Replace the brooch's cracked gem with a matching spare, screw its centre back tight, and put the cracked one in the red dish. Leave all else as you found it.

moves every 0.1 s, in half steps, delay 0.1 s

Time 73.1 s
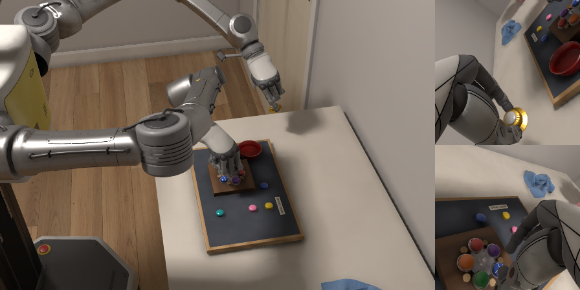C542 R502751505503600496572495431010t517532622i518569624m507547580r489544571e473672444 L538742561538592488475523594012t515470634i517433636m507452568r489454560e445675636

hold
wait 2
R497498497 L497498497
R498498494 L498498494
hold
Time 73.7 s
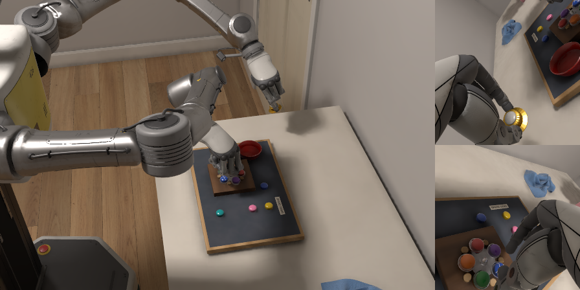C542 R502751505503600497572495431010t517532622i518569624m507547580r489544571e473672444 L537742561538592488475523594012t515470634i517433636m507452568r489454560e445675636

hold
R499498498
hold
R496502498
R495510497
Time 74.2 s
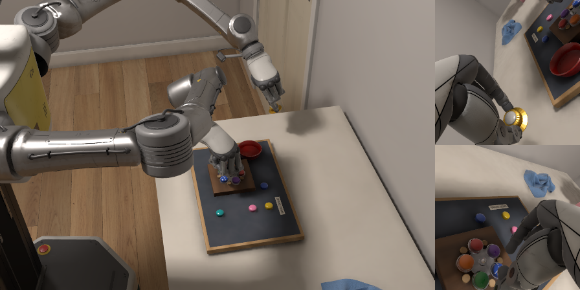C542 R502752505503600497572495431010t517532622i518569624m507547580r489544571e473672444 L538742561538592488475523594012t515470634i517433636m507452568r489454560e445675636

R495518497
R496524498
R496524498
R497518497
